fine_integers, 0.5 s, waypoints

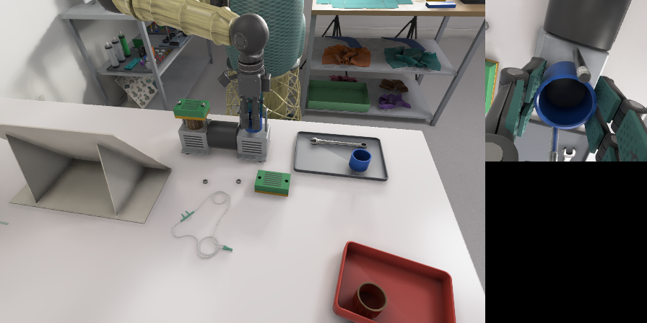R 758 32 130, 0 0 -100, -100 7 0, 50. Base. Camera 1402 114 603, -69 -13 -71, -13 99 -5
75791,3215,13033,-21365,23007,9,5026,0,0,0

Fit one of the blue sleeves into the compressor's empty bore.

75742,3237,11907,-21363,22999,-2,4051,-20,0,-1
